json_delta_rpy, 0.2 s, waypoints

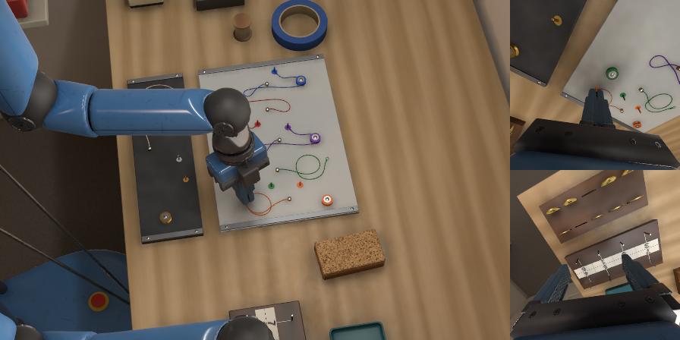R 481 -188 93, 0 0 -100, 0 100 0, 94. L 443 173 28, 11 -14 -98, 80 60 0, 1. Base. Camera 538 -501 1372, -5 47 -88, 100 7 -2

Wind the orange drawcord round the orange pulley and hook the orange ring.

{"right": {"position": {"x": 0.0, "y": 0.0, "z": -0.1}}, "left": {"position": {"x": 0.7, "y": 0.9, "z": 2.7}, "grip": 0.00}}
